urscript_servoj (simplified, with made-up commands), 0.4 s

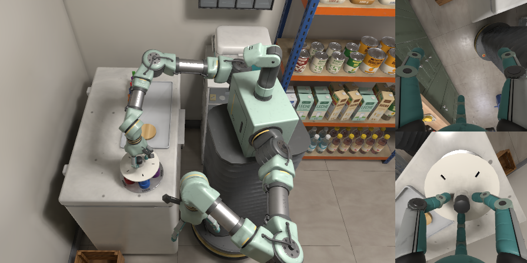R joints 103 11 -114 86 -99 83 -143, 521 -22 126, 0 0 -100, 99 15 0, 47, tips 0 -31 146, 28 16 146, -27 16 146. L joints 121 72 -99 122 -117 129 -84, 359 362 289, 0 0 -100, 0 -100 0, 142, tips 0 82 147, 71 -41 147, -71 -41 147. Torso joints 411. Base. Camera 455 731 1275, -15 -59 -79, -98 21 3
right: servoj([1.7895, 0.1973, -1.9893, 1.5020, -1.7328, 1.4451, -2.4972])
right: rq_move(171)
right: set_thumb([0.000, -0.031, 0.146])
right: set_index([0.028, 0.016, 0.146])
right: set_middle([-0.027, 0.016, 0.146])
left: servoj([2.1177, 1.2491, -1.7207, 2.1262, -2.0349, 2.2466, -1.4740])
left: rq_move(0)
left: set_thumb([0.000, 0.082, 0.147])
left: set_index([0.071, -0.041, 0.147])
left: set_middle([-0.071, -0.041, 0.147])
set_torso([0.411])
set_base([0.000, 0.000, 0.0000])

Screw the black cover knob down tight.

right: servoj([1.7909, 0.1934, -1.9880, 1.4939, -1.7296, 1.4508, -2.4936])
right: rq_move(204)
right: set_thumb([0.000, -0.023, 0.145])
right: set_index([0.020, 0.011, 0.145])
right: set_middle([-0.019, 0.011, 0.145])
set_base([0.000, 0.000, -0.0001])
